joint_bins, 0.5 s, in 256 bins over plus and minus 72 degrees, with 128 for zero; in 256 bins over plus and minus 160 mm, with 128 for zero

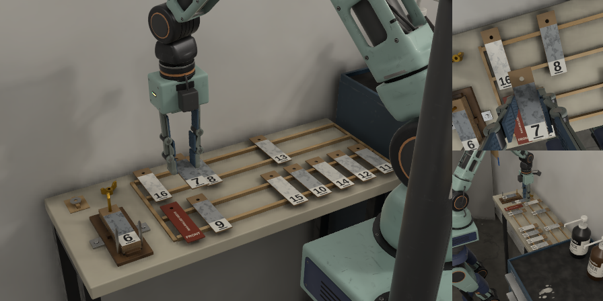R joints -19 33 0 102 -1 45 20, 499 163 98, 0 -1 -100, 0 -100 1, 35. Torso joints 396. Base. Camera -452 579 738, 76 -41 -51, -48 -88 -1

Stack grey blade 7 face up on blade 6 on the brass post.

107 133 130 117 127 134 151 47 128 128 128 128
